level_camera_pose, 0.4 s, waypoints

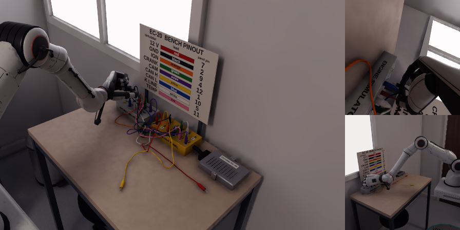R -131 677 1165, 85 26 47, -48 -1 88, 0, tips 25 53 155, 28 78 157, 9 64 89, -15 61 79, -32 59 72. Base. Camera 778, 4 57 82, 100 -6 0
R467669541585526547452499588000t500500500i500500500m500500500r500500500l500500500 B500500500

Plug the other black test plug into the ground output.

R467673541584525548451500587000t502513494i501487493m500500499l501500500
